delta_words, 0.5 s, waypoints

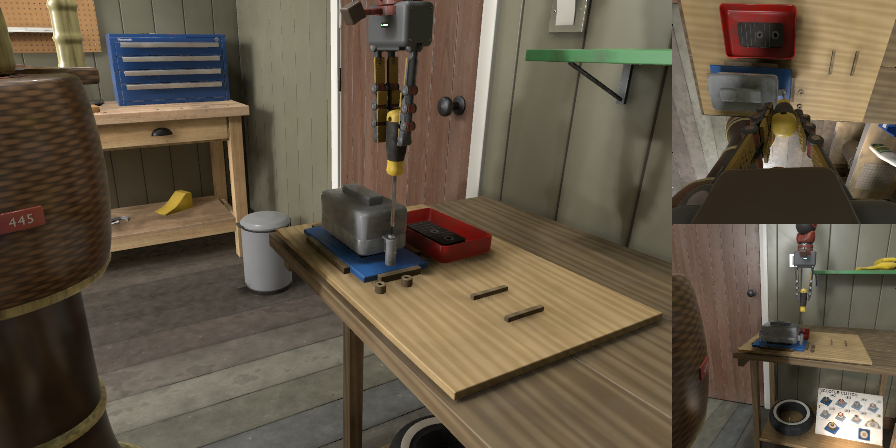R 92 122 754, 0 100 0, 53 0 -85, 31. Base. Camera 377, 0 34 94, 100 0 0

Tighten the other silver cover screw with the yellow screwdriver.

R ccw 67 close 9 B500500500
